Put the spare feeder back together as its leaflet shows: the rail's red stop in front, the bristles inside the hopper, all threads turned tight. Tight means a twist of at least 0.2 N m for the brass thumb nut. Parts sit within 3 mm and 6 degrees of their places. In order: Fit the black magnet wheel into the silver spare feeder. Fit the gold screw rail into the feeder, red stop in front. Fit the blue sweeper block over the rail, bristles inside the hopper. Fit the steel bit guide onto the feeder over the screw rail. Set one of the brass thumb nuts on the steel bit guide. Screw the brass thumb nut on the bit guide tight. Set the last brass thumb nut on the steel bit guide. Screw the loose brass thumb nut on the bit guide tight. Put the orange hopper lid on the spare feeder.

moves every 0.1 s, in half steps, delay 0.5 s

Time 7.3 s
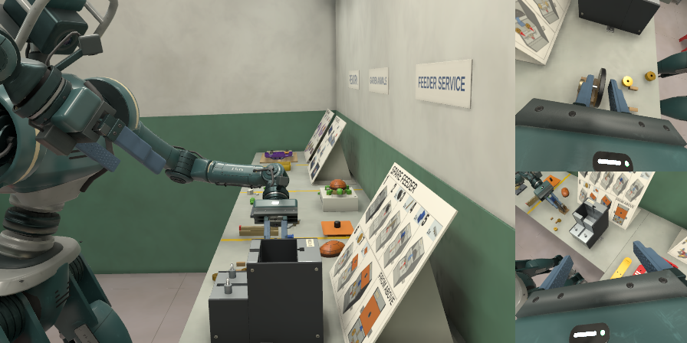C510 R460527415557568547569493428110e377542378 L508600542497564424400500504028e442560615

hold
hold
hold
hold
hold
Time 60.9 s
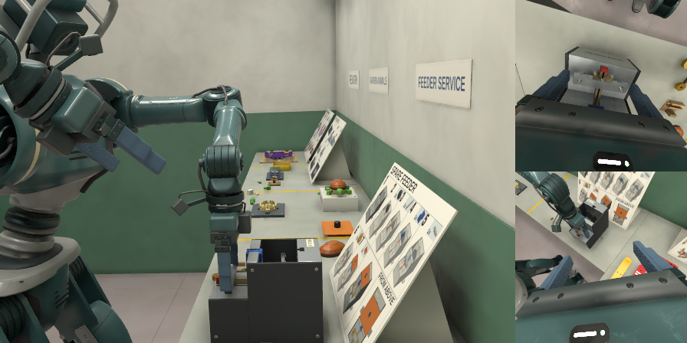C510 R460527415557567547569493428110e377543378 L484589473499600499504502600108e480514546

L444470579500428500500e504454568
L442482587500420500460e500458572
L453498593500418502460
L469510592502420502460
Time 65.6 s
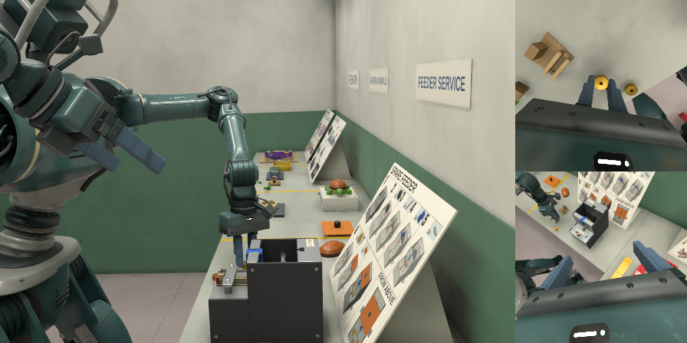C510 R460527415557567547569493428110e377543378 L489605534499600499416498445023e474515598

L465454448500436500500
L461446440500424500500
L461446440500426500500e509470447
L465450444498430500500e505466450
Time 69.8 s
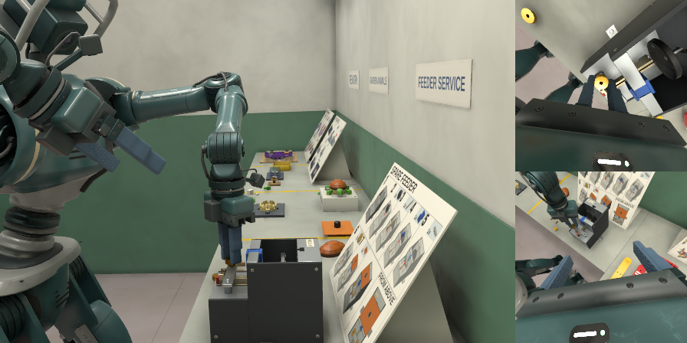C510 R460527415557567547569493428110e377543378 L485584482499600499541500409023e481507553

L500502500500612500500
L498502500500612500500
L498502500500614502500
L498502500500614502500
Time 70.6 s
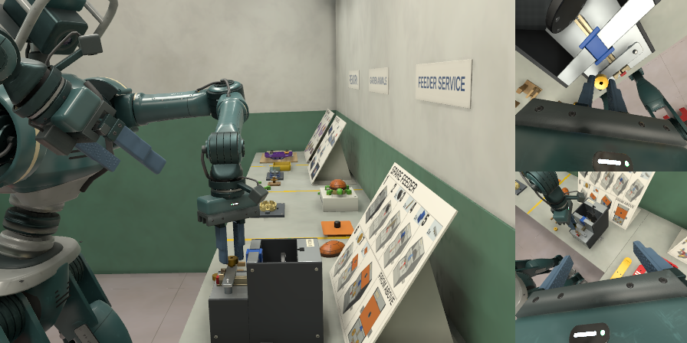C510 R460527415557568547569493428110e377543378 L485584482499600499411499455023e481511555

L498502500500614502500
L498502500500616502500
L498502500500616502500
L498502500500614500500
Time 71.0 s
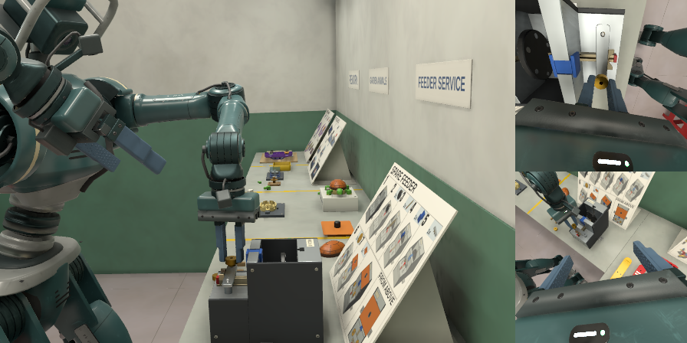C510 R460527415557568547569493428110e377543378 L485584482499600499410500543023e482513555

L498502500502612500500
L498502500502612502500
L498502500502614502500
L498502500500614500500
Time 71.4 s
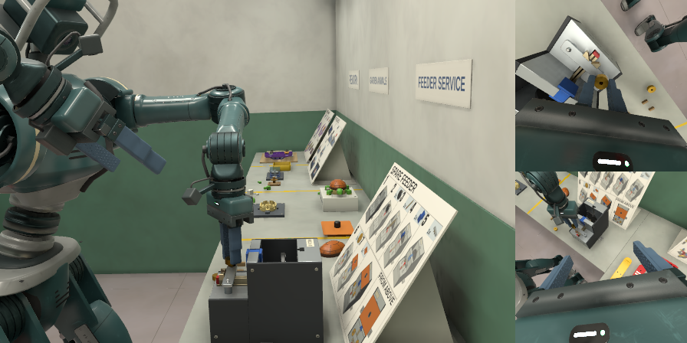C510 R460527415557568547569493428110e377543378 L485584482499600499459501591023e482514556

L498502500500614500500
L498502500500606500500
L498496500502568500500
L498492500
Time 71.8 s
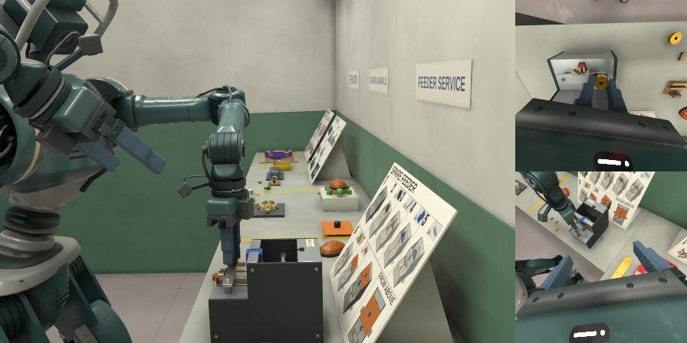C510 R460527415557567547569493428110e377543378 L485584482499600499538501592023e482515556

L498492500500504500500
hold
hold
L498496500500454500510e500492496
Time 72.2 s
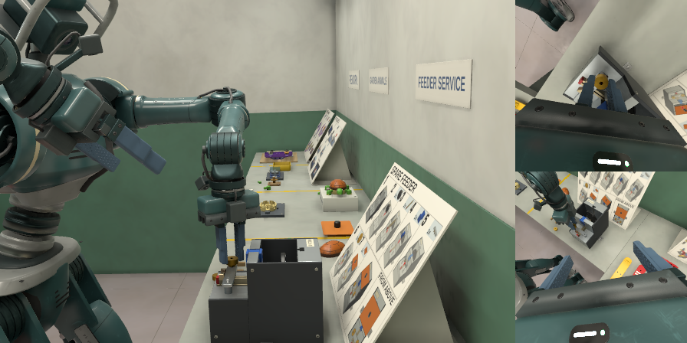C510 R460527415557567547569493428110e377543378 L485584482499600499595501531023e482516556

L498500500500408500509
L500502500500384500500
L502502500500384500500
L500500500500384500500e500494496
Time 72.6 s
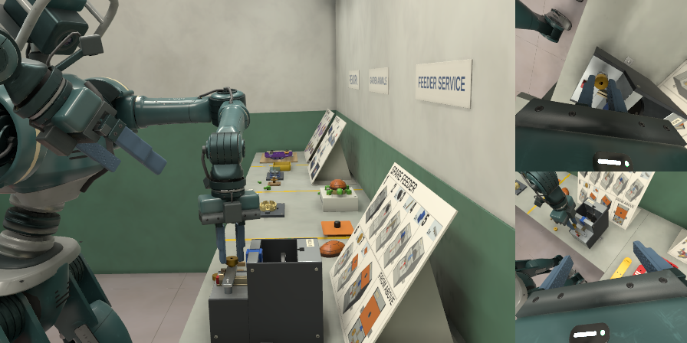C510 R460527415557568547569493428110e377543378 L485584482499600499597501526023e482516556

L500498500500386500500
L500500500500384500500
L500502500500384500500
L500502500500386500500e500492498
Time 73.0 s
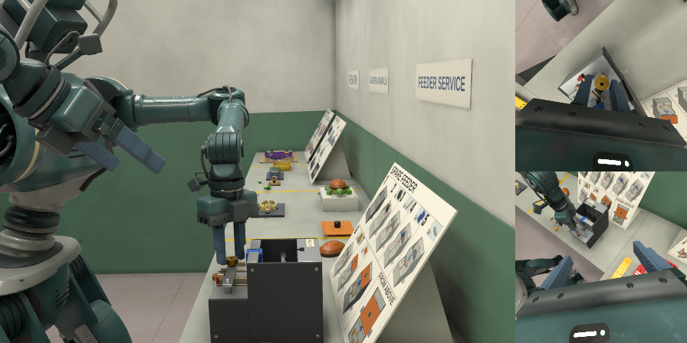C510 R460527415557567547569493428110e377543378 L485585482499600499563501577032e482515555

L500500500500384500500
L500498502500384498500
L500500500500384498500
L502500500500386500500e498492498
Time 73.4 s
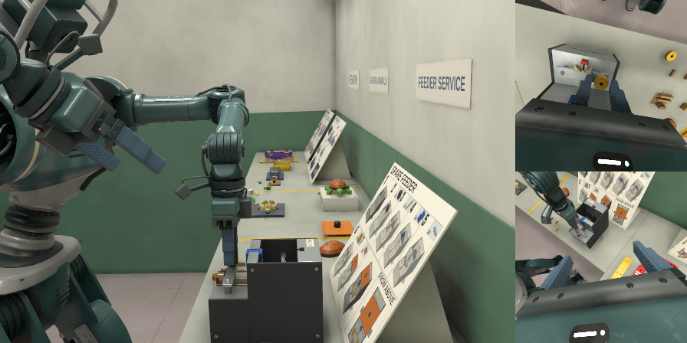C510 R460527415557567547569493428110e377542378 L485584482499600499497500600032e482514555

L500500500500384500500
L500500500500384500500
L500498500500384500500
L500502502500386500500
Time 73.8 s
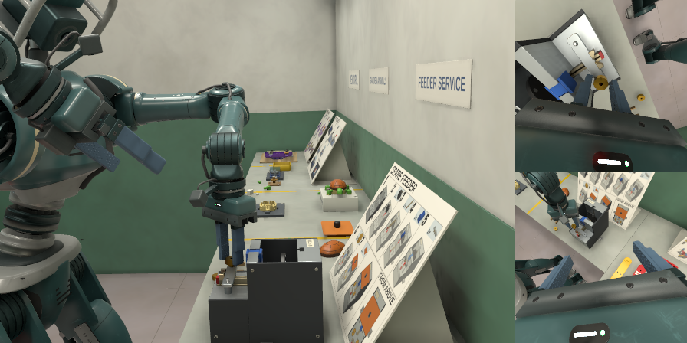C510 R460527415557567547569493428110e377542378 L485584482499600500425499566032e482513555

L500500500500384500500
L500500500500384498500
L500500500500384498500
L500500500500386500500e500488492
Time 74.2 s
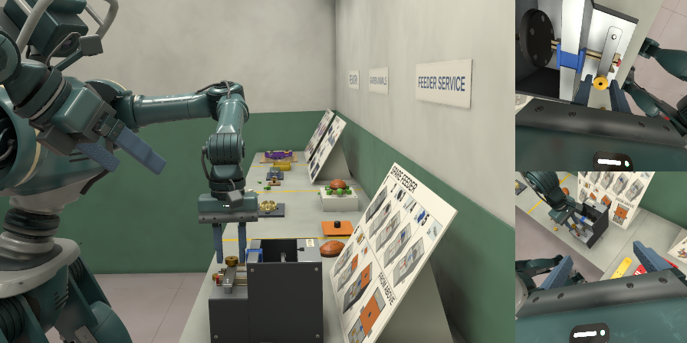C510 R460527415557568547569493428110e378543377 L485584482499600499402499480032e481511555

L500500500500384500500
L500500500500384500500
L500502500500386500500
L500500500500384500500e498488494
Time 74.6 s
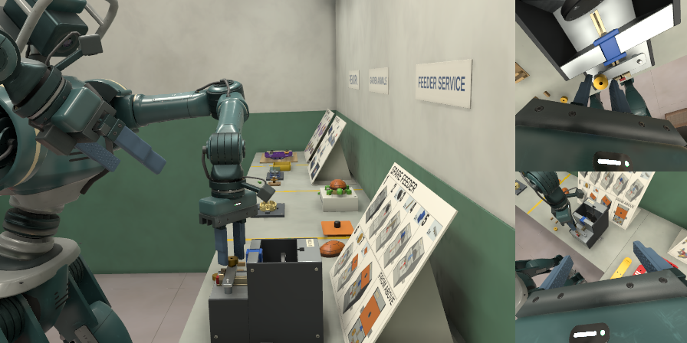C510 R460527415557567547569493428110e377543377 L485584482499600499440499420032e481510554

L500500500500386500500
L500500500500384500500
L500500500500400500485
L500500500500476500500
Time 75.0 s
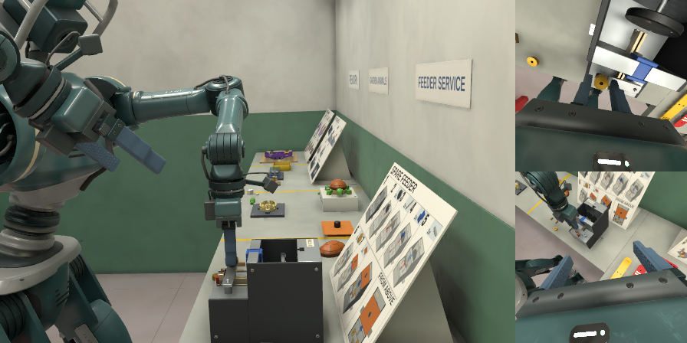C510 R460527415557567547569493428110e377543378 L485585482499600499517499402032e481508554

L500500500500560500500
L498500500500606500500
L498500500500614500500
L498500500500614500500
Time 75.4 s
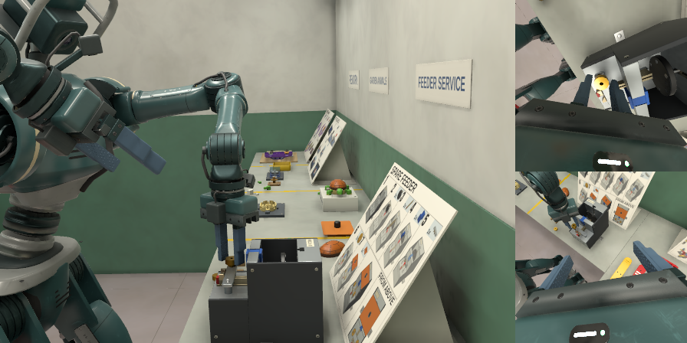C510 R460527415557567547569493428110e377543378 L485585482499600499589501454031e481506553

L498500500500616502500
L498500500500616502500
L498500500500616500500
L498500500500616500500
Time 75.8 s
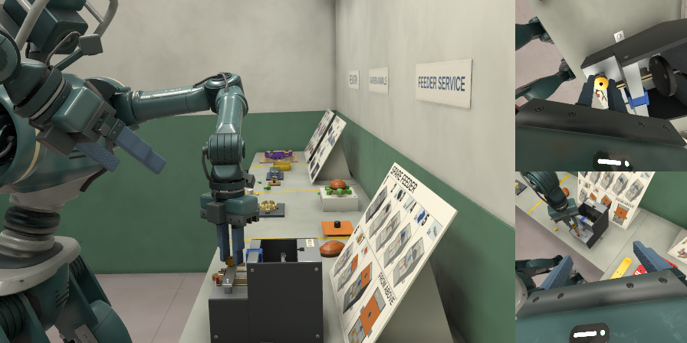C510 R460527415557568547569493428110e377543378 L485585482499600499565500424023e481507554

L498500500500616500500
L498500500500616500500
L498500500500614500500
L498498500500616500500
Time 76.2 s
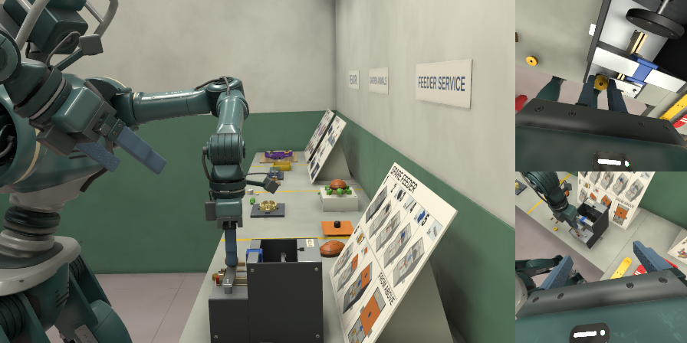C510 R460527415557568547569493428110e377543378 L485585482499600499498499400023e481509554

L498498500500616500500
L498498500500618500500
L498498500500616500500
L498498500500616500500
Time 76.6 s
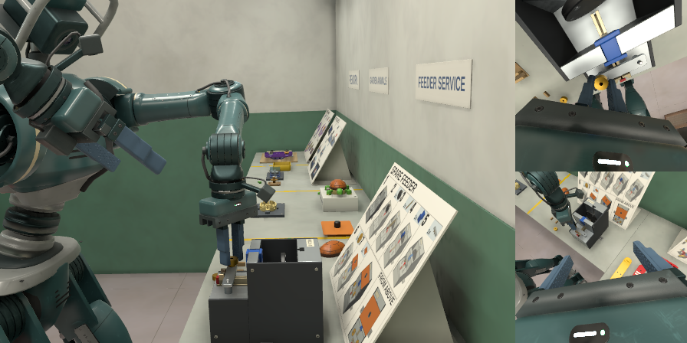C510 R460527415557568547569493428110e377543378 L485585482499600499426499433023e481511555

L498498500500616500500
L498498500502616500500
L498498500502616500500
L498498500500614502500
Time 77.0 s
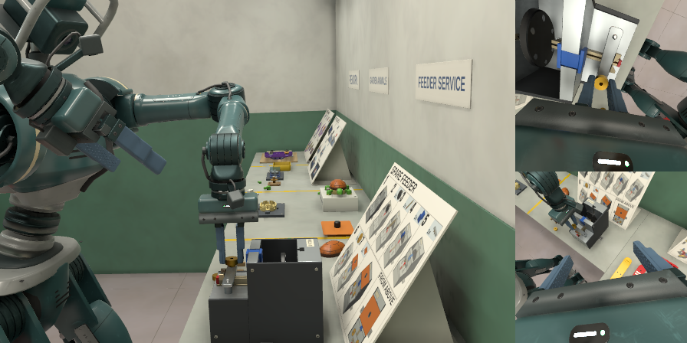C510 R460527415557568547569493428110e377543378 L485585482499600499400499509023e481513555

L498498500500614502500
L498498500500616502500
L498498500500618500500
L498498500500616500500
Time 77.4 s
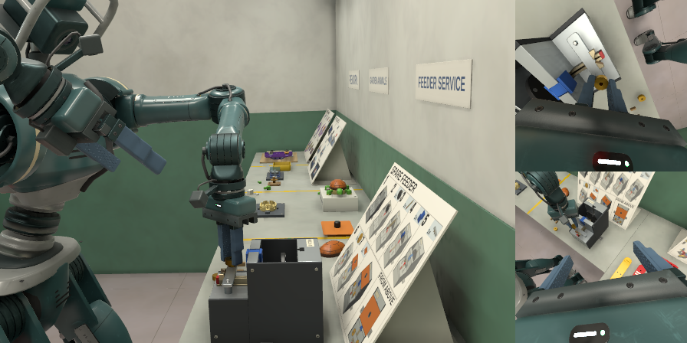C510 R460527415557568547569493428110e377543378 L485585482499600499448500585023e482514555

L498498500500616500500
L498498500500614500500
L498498500500608500500
L498498500500572500500
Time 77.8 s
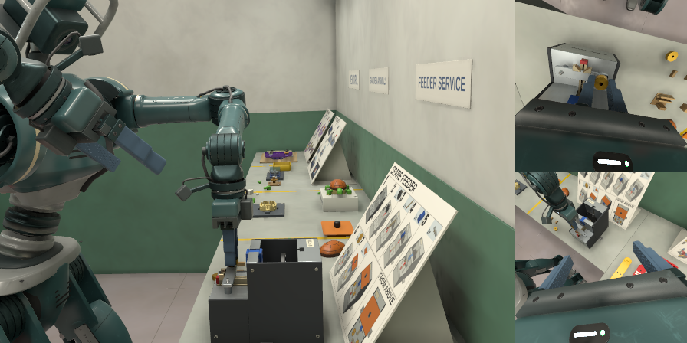C510 R460527415557568547569493428110e377543378 L485585482499600499527501596023e482515556

hold
hold
hold
L498498500500454500510e500494494
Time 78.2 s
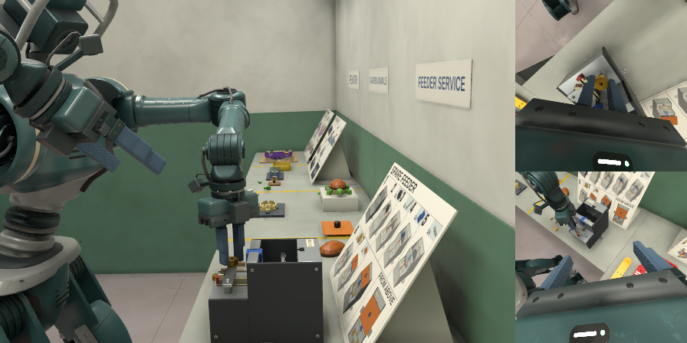C510 R460527415557568547569493428110e377543378 L485585482499600499588501547023e482516556

L498498500500408500509
L500498500500384500500
L502500500500386500500
L502500500500386500500e500494494
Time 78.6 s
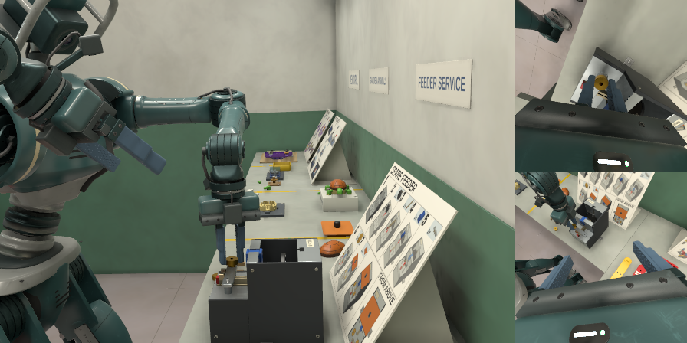C510 R460527415557568547569493428110e377543378 L485585482499600499596501526023e482516556

L500500500500384500500
L500500500500384500500
L500500500500384500500
L500500500500384500500e500494496
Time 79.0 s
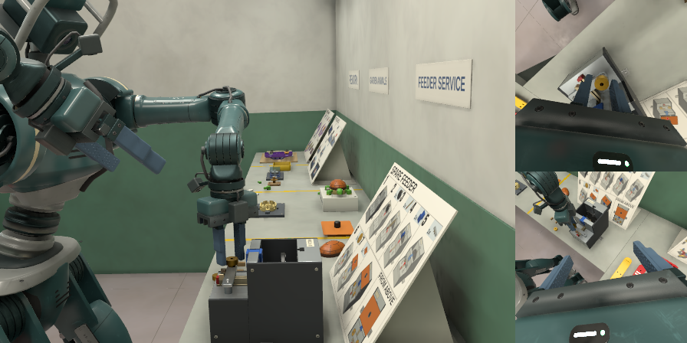C510 R460527415557567547569493428110e377543378 L485585482499600499571501571032e482515556

L500500500500384500500
L500500500500384500500
L500502500500384500500
L500500500500384500500e500492496
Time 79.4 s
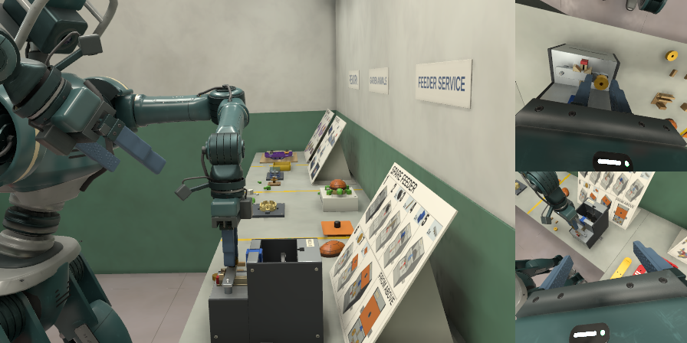C510 R460527415557567547569493428110e377543378 L485585482499600499487501599032e482514555

L500500500500384500500
L500500500500386498500
L500502502500386500500e498490498
L500500500500384500500
